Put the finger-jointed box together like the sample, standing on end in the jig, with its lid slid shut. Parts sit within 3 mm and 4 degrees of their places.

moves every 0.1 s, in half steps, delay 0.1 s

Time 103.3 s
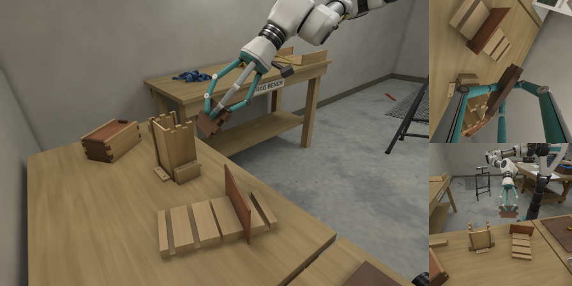C529 R496557390433566467440425471020t500496700i515516702m483515700e615500471

R428480582477488545500i497481495m503483498
R427490580477486545500
R428502580476486542500
R430516581477486541500t500502499i501492498m502494498
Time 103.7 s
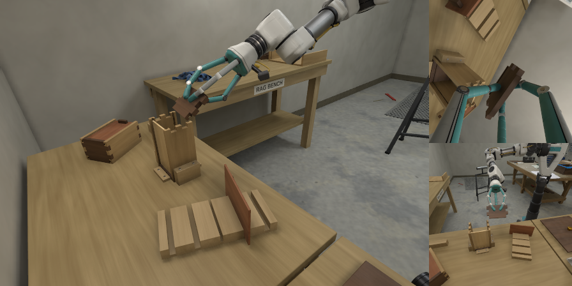C529 R482553402422543456462410479018t500495699i515514700m484513701e619501473

R429526585475488540500t500503498i501488497m502490496
R432542584474490542500t500506497i501484496m503487495
R436554577474490542500t500512495i499483497m503485495
R450568556475492540500t500520493i498486498m502486497
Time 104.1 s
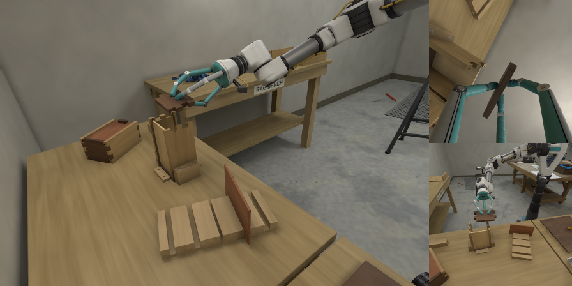C529 R470558416418519446484402490019t500488701i517506698m486509698e618521465

R466572536477492534500t500525490i496489499m501487498
R484554515485496524500
hold
R502504501498500506500
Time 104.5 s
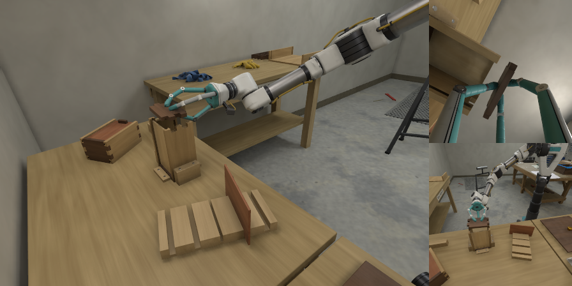C529 R465567420419500442500400500018t500489700i516507700m485509698e610535452

hold
hold
hold
hold
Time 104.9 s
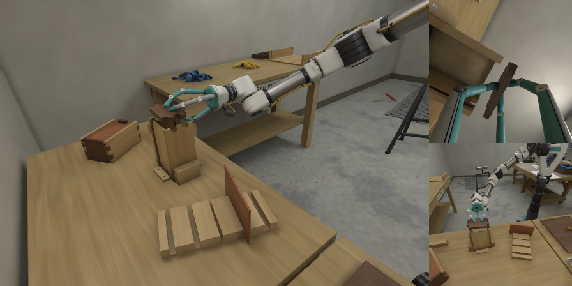C529 R465567420419500442500400500018t500489700i516508700m485509698e610535451

hold
R505494498
R507494498
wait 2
R505494498
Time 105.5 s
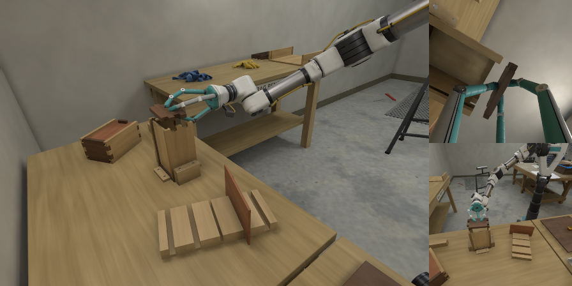C529 R465567421419500442500400500018t500489700i516508700m485509698e610535452

hold
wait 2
R500500494498496493500
R498506493498492489500
R498514495498492489500
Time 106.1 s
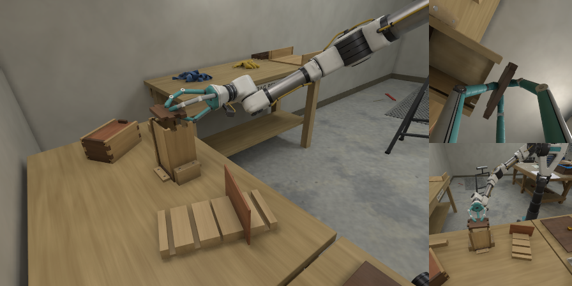C529 R465567420420502440498400501018t500489700i516508700m485509698e609534451

R501518496
R503514497
hold
hold
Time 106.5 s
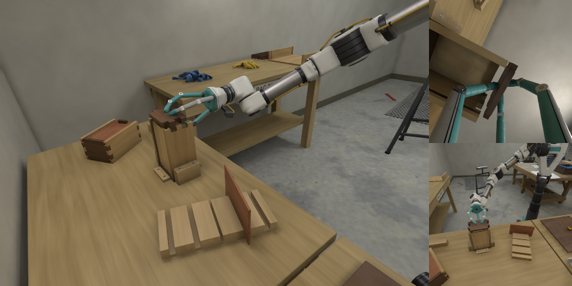C529 R464570420421504438494400501018t500489700i516508700m485509698e606534449

hold
R505496498
hold
R505498498
R505500498
R504502499
R504504499
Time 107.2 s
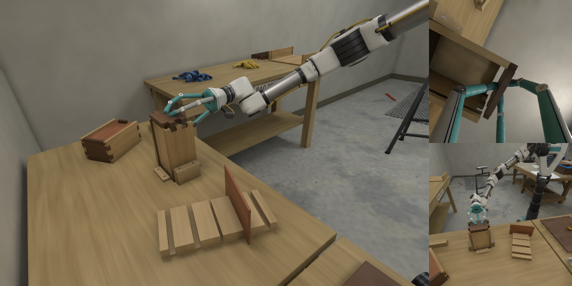C529 R464571420421504438494400501018t500489700i516508700m485509698e606534449

R506506500
R507508498
R506512496
R506516496
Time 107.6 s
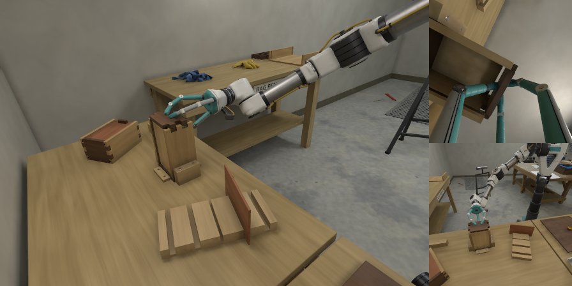C529 R464573420421504438494400501018t500489700i516508700m485509698e605535448

R505518498
hold
hold
hold
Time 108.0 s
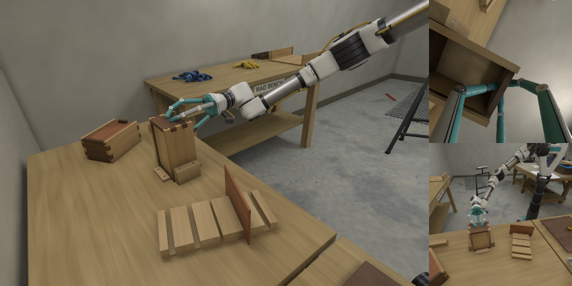C529 R464575420421504438495400501018t500490700i516508700m485509698e604536446

R505498498
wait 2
R505492498
R505486498
R505478498
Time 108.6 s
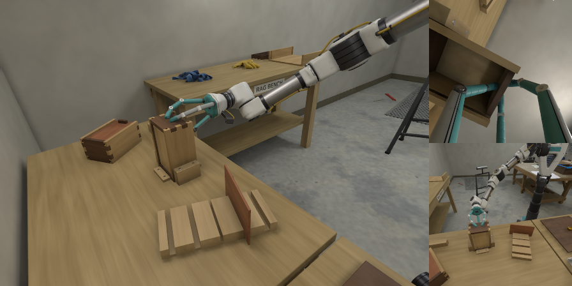C529 R464575420421504438494400501018t500490700i516508700m485509699e604536446

R505474498
R506472500
R505476498
R505480498
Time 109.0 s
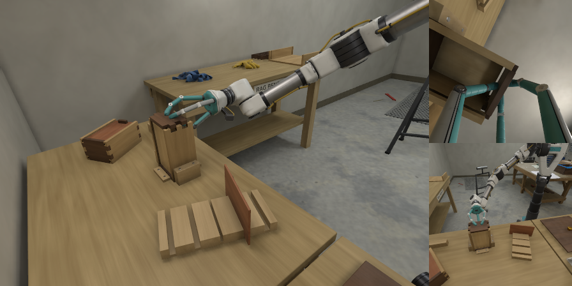C529 R464572420421504438494400501018t500490700i516508700m485509699e606535449

hold
hold
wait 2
R505500498499500502500
R505506498499500504500
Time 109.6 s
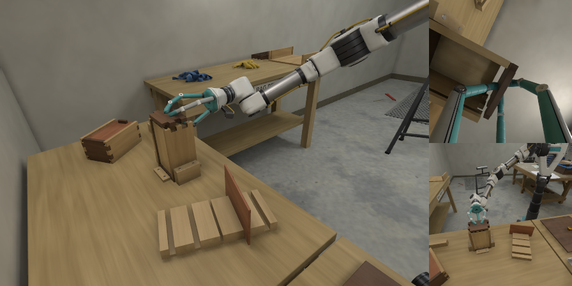C529 R464571420421504438494400501018t500490700i516508700m485509699e606534449

R505512498
R505514498
R505516498
R505516498
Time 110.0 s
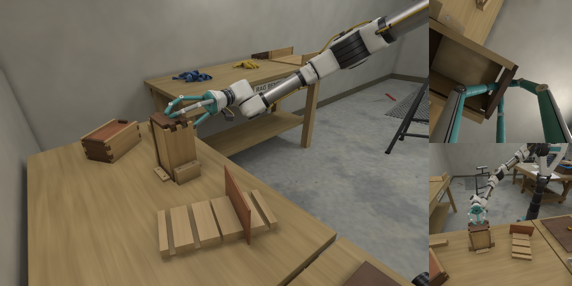C529 R464573420421502438496400502018t500490700i516508700m485510699e605536446

R505512498t500509498i499501499m500499501
Rt500514497i498501499m500499502
Rt500518496i497501498m500497503
Rt500519495i497497498m500493502
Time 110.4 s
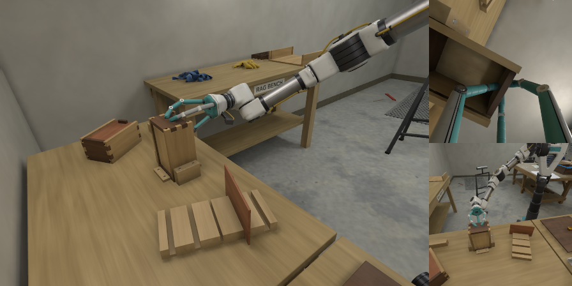C529 R464576420421502438496400502019t500493700i516513700m484513700e604537444

Rt500521492i497491497m501487499
R505496498t500520491i497484497m502482496
hold
hold
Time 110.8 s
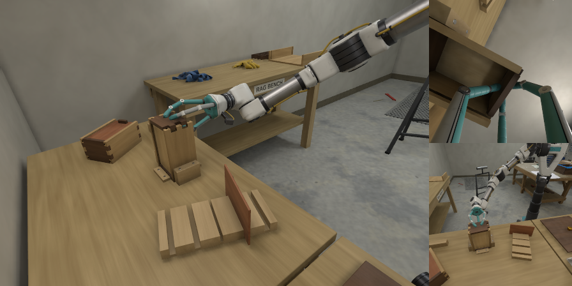C529 R464576420421502438496400502019t500495700i515515699m484514702e604537444

Rt500502498i500492500m501494497
R505492498t500503496i500488500m502490495
R505486498t500506495i500484500m501487495
R505480498t500512494i498484499m502485495
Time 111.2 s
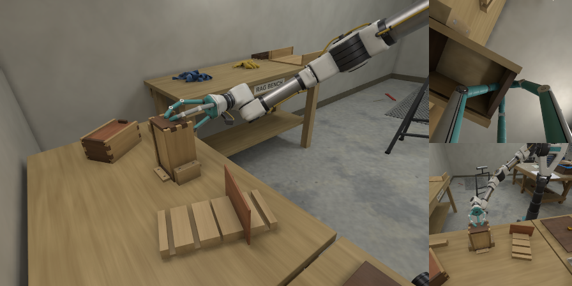C529 R464576420421502438496400502019t500490700i516510700m484511699e604537445

R507476498t500520493i497486498m502485497
R507474498t500522493i497489497m503487499
R505474498
R505478498
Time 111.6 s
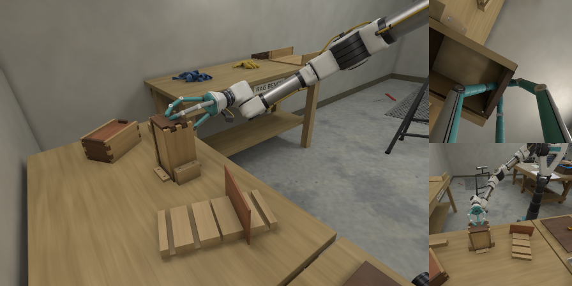C529 R464573420421502438496400502018t500488700i516507701m484508699e605536447

hold
hold
hold
hold
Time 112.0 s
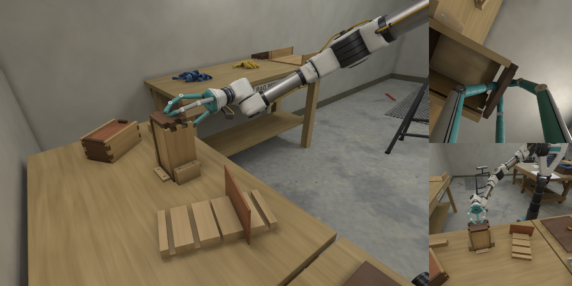C529 R464571420421502438496400502018t500488700i516507700m484508699e606535448

R506498496501502504500
R508502496502502507500
R508508495502502507500
R506512496
R505516498
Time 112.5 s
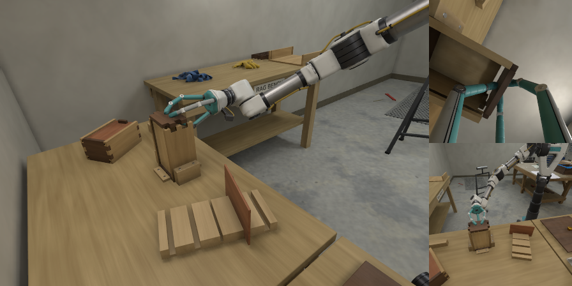C529 R464572420421500439499400501018t500488700i516507700m484508699e606537447

R505518498
hold
R505504498
hold
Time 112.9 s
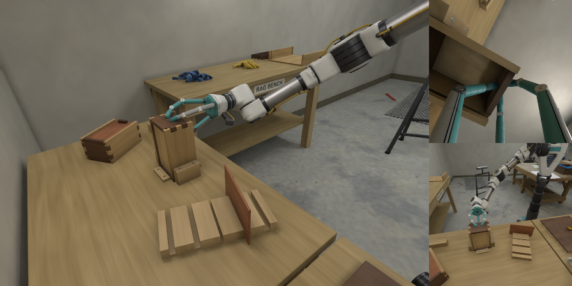C529 R464575420421500439499400501018t500488700i516507700m484508699e605538444

hold
hold
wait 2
Rt500487499i507504500m490506500
Rt500490498i510506500m486508500
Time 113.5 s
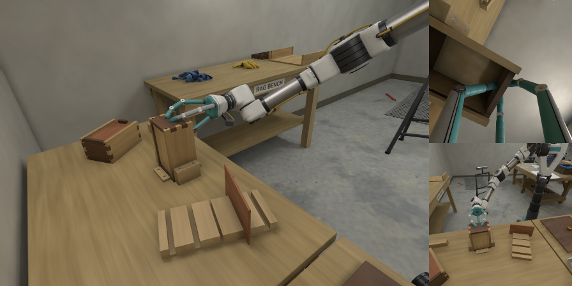C529 R464575420421500439499400501020t500488700i516508700m484508699e605538444

Rt500492497i513507500m486508499
Rt500488500i506504500m494504500
Rt500493501i498500499m504499500
Rt500495502i494498499m507497500
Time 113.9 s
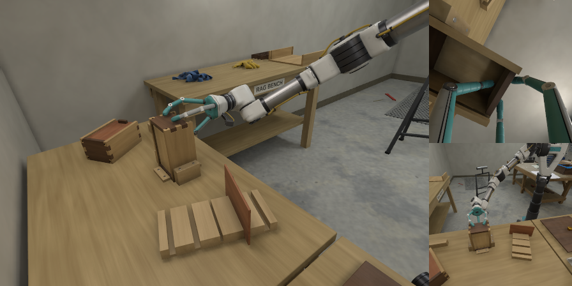C529 R464575420421500439499400501047t500472698i527514700m472515699e605538444

Rt500501501m507497500
Ri497499500
hold
hold
hold
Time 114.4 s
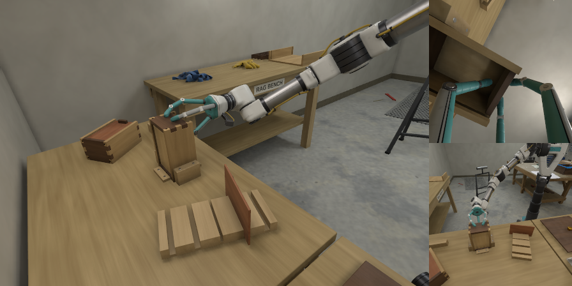C529 R464575420421500439499400501038t500473699i521512700m478512699e605538444

R534494519t500504500i495497500m504498500
R563492538498502499500
R589490553495502496500t500504500i495497500
R599490549488504493500t500504500m503498500
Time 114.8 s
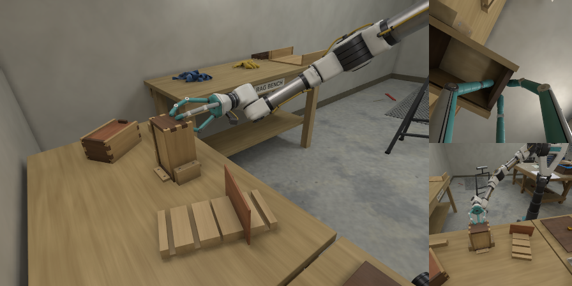C529 R471575425420500440498400502029t500477699i517509700m482510699e612537452

R594498523479506488500t500504500
R584506492467508484500t500501500m499500500
R575514470463510480500t500508498i489494496m510494497
R569516457459512479500t500502500i500501500m501500500
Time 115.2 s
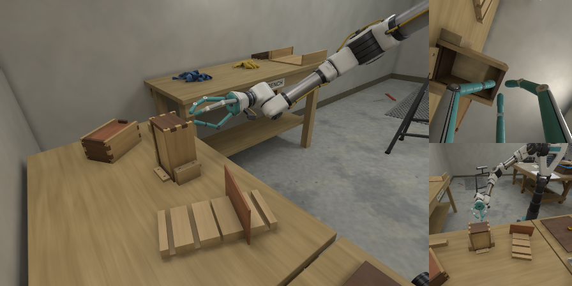C529 R485576427418498443490402517022t500481699i514508699m484509699e628536461

R564518451457512478500t500506499i493496498m508496498
R563520448457512478500t500497501i506503502m496503502
R561520450457512478500t500498501i504502501
R560522447457512478500
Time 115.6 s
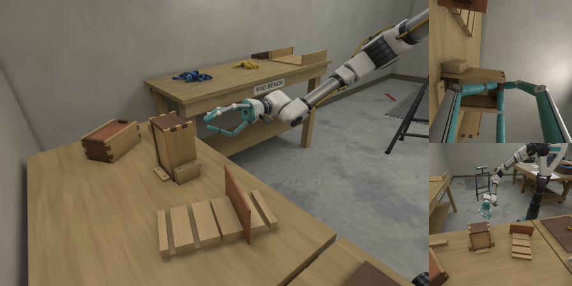C529 R495580419414496450480411541019t500483699i513508699m486508699e641543461

R558522446457512478500
R558520444457510478500
R556520444457510478500
R556520444457512478500
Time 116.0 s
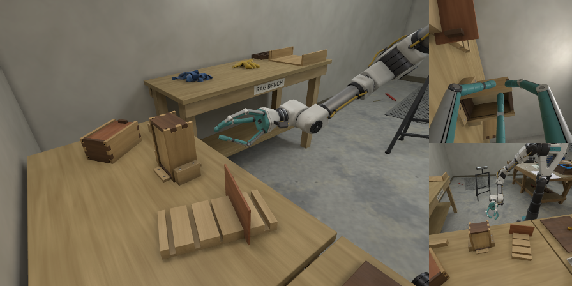C529 R503584411410496456473427562023t500482700i515509699m485509699e653551455

R555522443457512478500
R555522443458512476500
R553522442458512476500
R551522442458512476500
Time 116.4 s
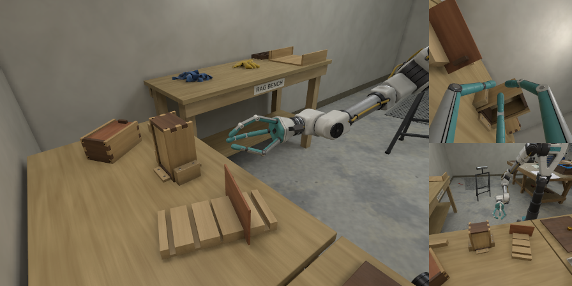C529 R513588402407499464470451581023t500482700i515509699m485509699e666561443

R549522441457512478500
R549522441459512479500
R547526440459512479500
R545526440457512478500
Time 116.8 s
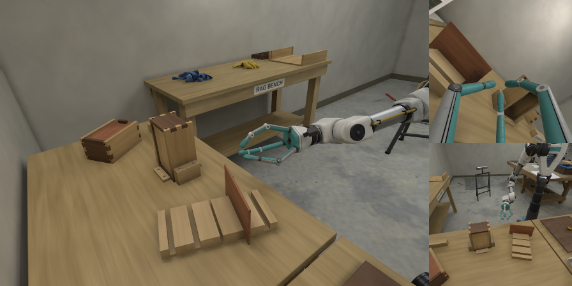C529 R519592394405503470470472591023t500482700i515509699m485509699e678570426

R535528438457512478500
R526528439459510479500
R514520456472506483500
R507510475
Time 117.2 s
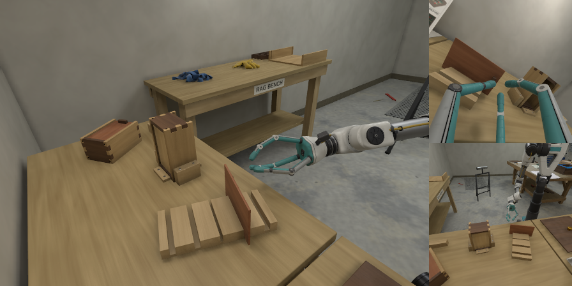C529 R524597385404508474474497597023t500482700i515509699m485509699e684574406

hold
hold
hold
hold
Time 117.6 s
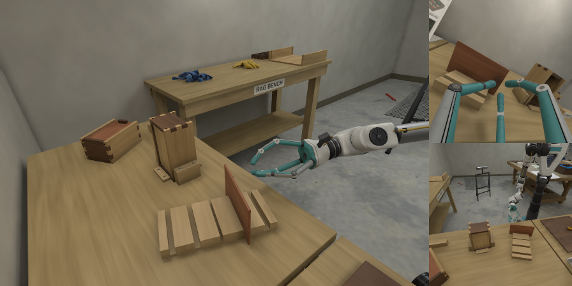C529 R524598384404509475474500597023t500482700i515509699m485509699e684575404

hold
hold
R498500499
hold
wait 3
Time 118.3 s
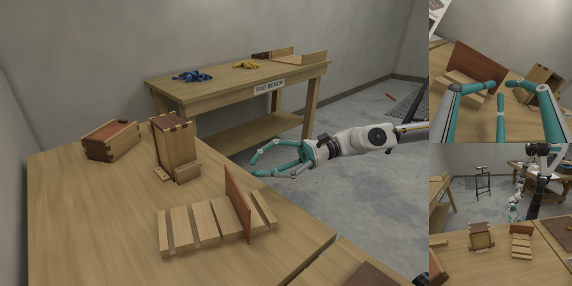C529 R524598384404509475474500597023t500482700i515509699m485509699e684575404

R481502493
R460506488497500501500
R441514481
R437520481
R440520483
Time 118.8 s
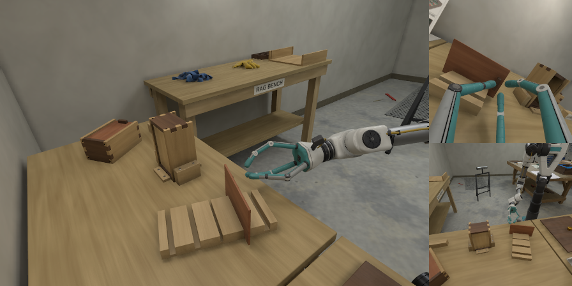C529 R517600382404508474474500597023t500482700i515509699m485509699e676577403

R449518484
R460514488
R472510490
R485504495
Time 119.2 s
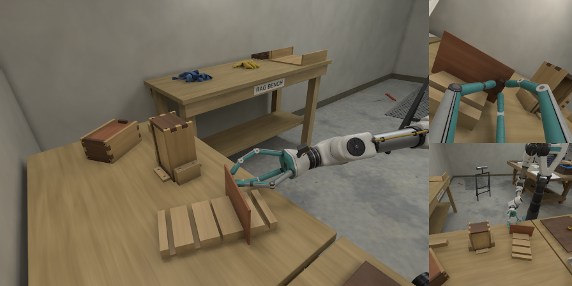C529 R509603380404508474474501597023t500482700i515509699m485509699e668578402

hold
hold
hold
Rt500514499i498499500m502499500
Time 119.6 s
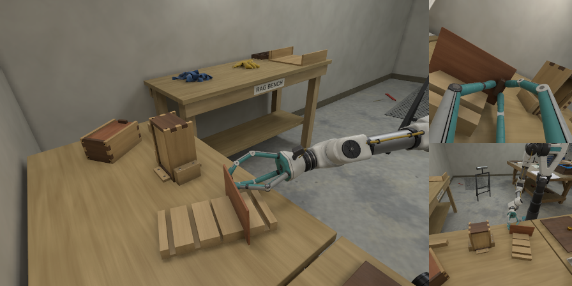C529 R507604379404508474474501597023t500482700i515509699m485509699e667578402

Rt500516498
Rt500517497
Rt500519495i497496500m502496500
Rt500521493i496492499m503492499
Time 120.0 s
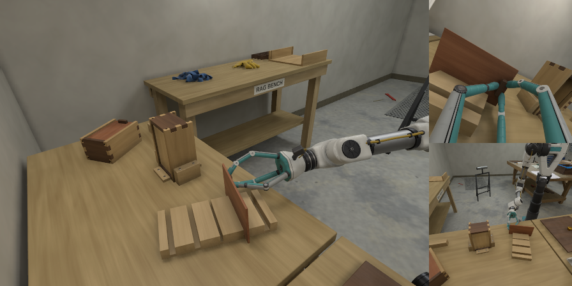C529 R507604379404508474474501597018t500492700i514512700m486512700e667578402

Rt500523491i496487498m504487498
Rt500526488i495482496m505482496
Ri494477495m506478495
Ri493475493m506475493
hold
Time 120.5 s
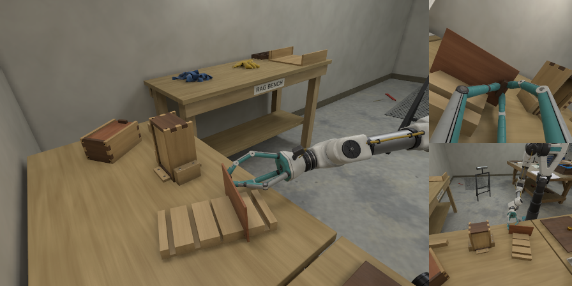C529 R507604379404508475474501597016t500493700i514512701m486511701e667578402

hold
hold
Rt500510496i499498499m501497499
Rt500517494i498496499m501496499
Rt500523490i498494498m502493498
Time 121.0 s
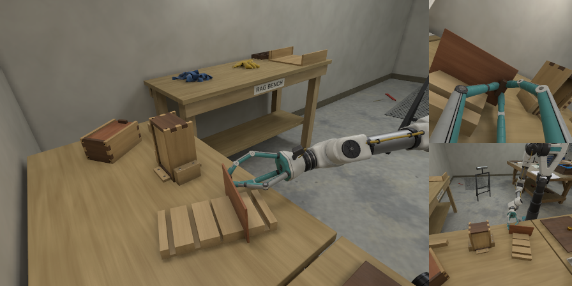C529 R507604379404508474474501597017t500492700i514512700m486512700e667578402

R503498497t500526489i497489497m503489498
Rt500525489i496484497m504484497
Rt500525489i496478496m505479496
R503496499
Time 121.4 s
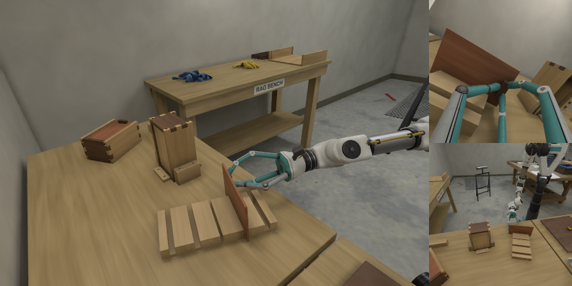C529 R507604379404508475474501597017t500494699i514513700m486513700e667578402

hold
hold
R503486499506500502500
R503474499511500504500
R503460497521500506500
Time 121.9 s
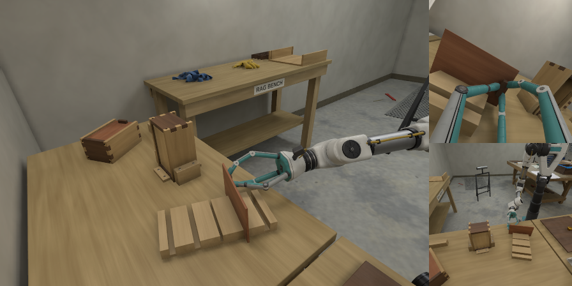C529 R507603379404508475474499597016t500493699i514511700m486512700e668578401

R503448497529500508500
R503440497537500509500
R503434499543500511500
R503434499547500513500
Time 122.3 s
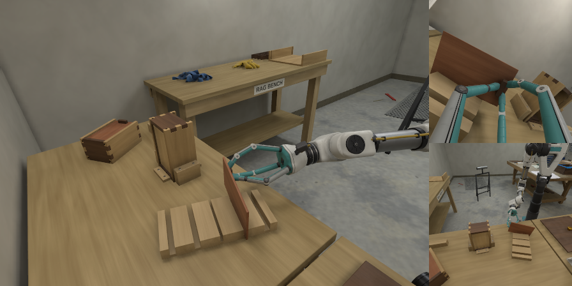C529 R507595379403508476475482595016t500493699i515511700m486512700e669579394

R503436497547500513500
R503438497548500515500
R503440497548500515500
R503442497548500513500
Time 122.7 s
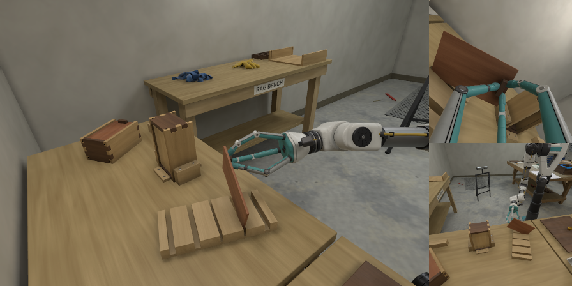C529 R507585379403507478477456587016t500492699i515511700m486512700e670579390

R503440497547500513500
R503436497547500513500
R503430497547500513500
R502410501542496513500
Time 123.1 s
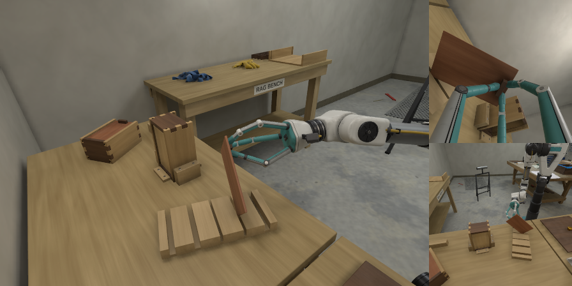C529 R507576379402506480481433572016t500492699i515511700m486512700e669579389

R498386506536492511500
R492370516532488512500
R484362526530484511500
R476364538530482511500
